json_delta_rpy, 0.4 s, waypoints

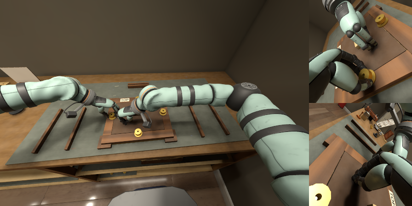R 441 92 45, 3 14 -99, 19 97 14, 0, tips 12 39 102, 18 39 104, 5 39 103. L 486 162 53, 0 0 -100, -22 97 0, 18, tips 16 -23 104, 21 -55 105, 4 -53 105. Base. Camera 182 -8 462, 66 -8 -75, -9 -100 2

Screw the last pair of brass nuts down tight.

{"right": {"position": {"x": 0.4, "y": -0.4, "z": -9.4}, "rotation": {"roll": -0.2, "pitch": 0.0, "yaw": 0.0}, "thumb": {"thumb_x": 3.9, "thumb_y": 24.2, "thumb_z": -15.0}, "index": {"index_x": -2.9, "index_y": -12.4, "index_z": -6.4}, "middle": {"middle_x": -1.6, "middle_y": -11.3, "middle_z": -7.3}}, "left": {"position": {"x": -1.7, "y": 1.1, "z": 2.6}, "rotation": {"roll": 0.6, "pitch": -0.1, "yaw": 37.6}, "grip": 0.03, "thumb": {"thumb_x": -5.2, "thumb_y": -28.7, "thumb_z": -13.0}, "index": {"index_x": -2.8, "index_y": 16.2, "index_z": -6.0}, "middle": {"middle_x": 0.2, "middle_y": 13.3, "middle_z": -6.7}}, "base": {"forward": 0.1, "left": 0.1, "turn_left": 0.0}}
